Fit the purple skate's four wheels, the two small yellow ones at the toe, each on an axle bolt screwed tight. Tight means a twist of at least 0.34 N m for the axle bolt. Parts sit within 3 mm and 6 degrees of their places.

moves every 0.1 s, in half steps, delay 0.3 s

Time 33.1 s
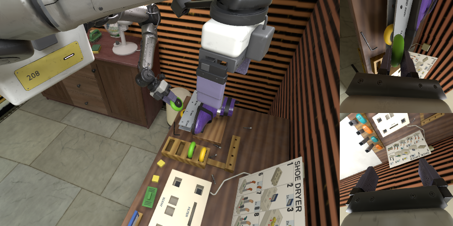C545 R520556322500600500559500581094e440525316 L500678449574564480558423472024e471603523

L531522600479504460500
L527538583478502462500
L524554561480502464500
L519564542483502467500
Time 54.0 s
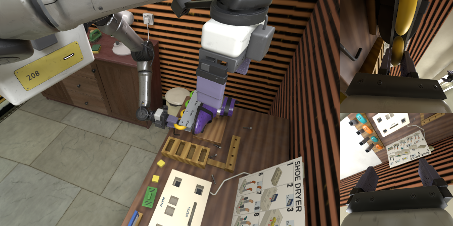C545 R520556322500600500559500581094e440525316 L504699426593501463500400500024e462637498

hold
L502500500500500498516
hold
hold
hold
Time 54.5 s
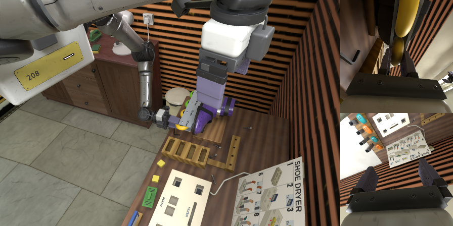C545 R520556322500600500559500581094e440525316 L506699426593501463501400500024e462638498

hold
hold
R498504493500502500500 L493498502
R494510484500506500500 L486496505
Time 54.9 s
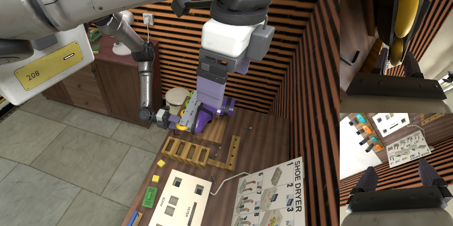C545 R520556322500600500559500581094e440525316 L506698426593500463500400500040e462638498

R484522463500512500500 L475486508503502503500e504486517
R475536440500518500500 L464468512507504506500
R468550422500524500500 L458442504512506511500
R461560408500530500500 L455422491517508514500
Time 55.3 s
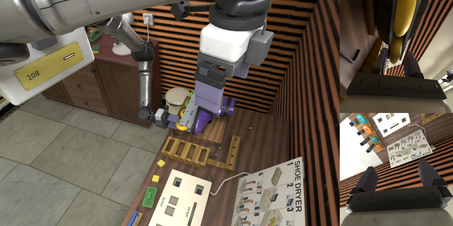C545 R519557320500600500561500579094e439525314 L504698426593500463500400499040e462637498

R459564399500532500500 L459412467520512517500
R458566395500534500500 L463412442522516518500
R458566395500534500500e457522440 L467416418522516518500e526490494
R457566397500534500500 L468426404521518515500e523512473
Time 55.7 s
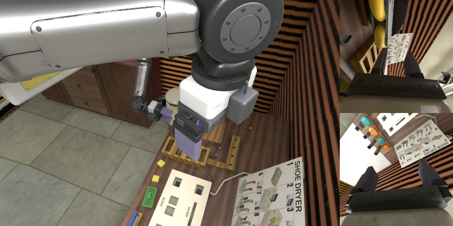C545 R512568302500600500575500566094e432527301 L495685426590512459509401489040e464630507

R457566397500532500500 L467430397521520515500e519528457
R457566397500532500500 L465432397519520515500e518540445
R457564397500532500500 L466432395519520515500e519546429
R457564397500534500500 L468434395517522514500e521548413
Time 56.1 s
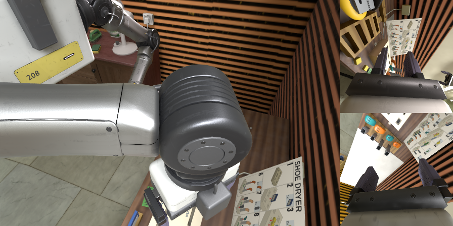C545 R503583281500600500589500546094e422532287 L488668409582531452519406472040e469627507

R460560404500532500500 L468434395517524514500e523548398
R465556415500526500500 L466434395515524514500e524546382
R474540436500520500500 L466432395515524514500e526538368
R483526459500514500500 L465432397513526514500e528528359
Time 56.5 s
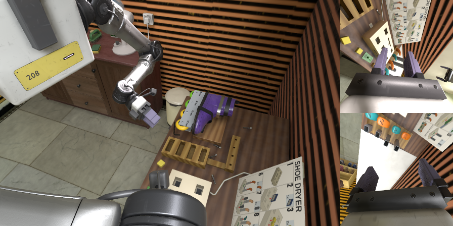C545 R494596259500600500597500524094e416540279 L481654387570546446524413456040e472636492

R491512479 L465432397511526513500
R496506491498502500500 L465432397511528513500
L464430394509528514500
L465430397507528514500
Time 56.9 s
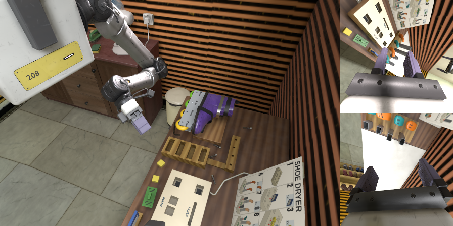C545 R489604247500600501599500511094e413546275 L473640365554558440523421443040e478644466

L465430399505528512500
L465432399505528512500
L465430397503528511500
L463430396501530513500
